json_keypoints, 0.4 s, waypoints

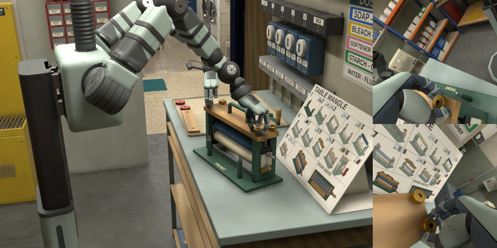R 522 -216 1061, -1 -1 -100, 60 -80 0, 18, tips 13 23 104, 20 55 105, 4 53 105, -8 35 47. L 484 82 1060, 2 -4 -100, 38 93 -3, 18, tips 15 -24 104, 20 -54 105, 6 -55 105, -8 -35 47. Base. Camera -105 -1349 1605, 30 88 -38, 94 -34 -3
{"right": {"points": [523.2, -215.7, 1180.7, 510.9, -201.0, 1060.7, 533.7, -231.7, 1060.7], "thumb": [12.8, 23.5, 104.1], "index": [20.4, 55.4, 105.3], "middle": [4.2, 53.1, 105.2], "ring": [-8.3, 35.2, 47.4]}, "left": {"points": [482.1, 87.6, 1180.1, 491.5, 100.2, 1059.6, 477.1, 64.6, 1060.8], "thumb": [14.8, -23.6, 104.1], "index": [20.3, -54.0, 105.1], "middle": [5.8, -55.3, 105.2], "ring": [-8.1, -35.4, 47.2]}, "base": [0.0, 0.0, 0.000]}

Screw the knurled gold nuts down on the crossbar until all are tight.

{"right": {"points": [524.0, -214.7, 1181.0, 520.4, -203.6, 1061.0, 525.6, -226.5, 1061.1], "thumb": [15.9, 43.5, 96.9], "index": [18.4, 44.1, 101.6], "middle": [4.4, 44.4, 101.7], "ring": [-8.3, 34.5, 48.1]}, "left": {"points": [486.1, 88.9, 1180.5, 494.4, 91.9, 1060.2, 477.6, 75.3, 1060.9], "thumb": [11.0, -41.1, 98.1], "index": [18.4, -44.3, 102.3], "middle": [5.0, -44.0, 100.5], "ring": [-9.1, -36.4, 46.2]}, "base": [0.1, 0.1, 0.000]}
